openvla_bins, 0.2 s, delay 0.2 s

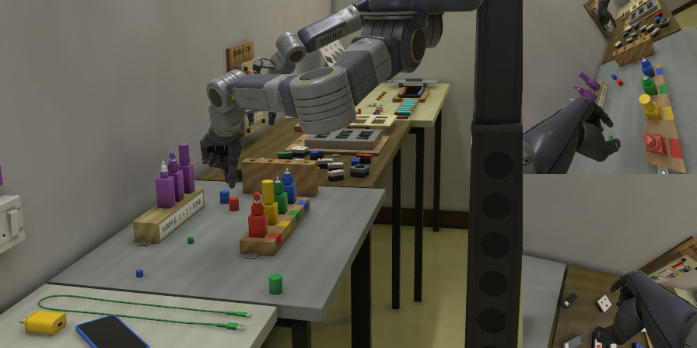R -2 -159 2148, 3 97 26, -69 -16 70, 47, tips 15 4 124, 15 89 125, 6 43 74, -10 40 66, -22 39 60. L -68 11 1596, 4 97 26, 26 24 -94, 12, tips 15 -28 125, 15 -66 126, 7 -43 74, -10 -40 66, -22 -39 60. Base. Camera 576, -4 -96 -26

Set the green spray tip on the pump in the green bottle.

128 128 128 128 128 128 124 128 128 128 128 128 128 128 128 128 128 128 128 128 128 128 103 149 143 129 142 132 34 128 128 128 128 128 128 128 128 128 128 128 128 128 128 128 128 128 128
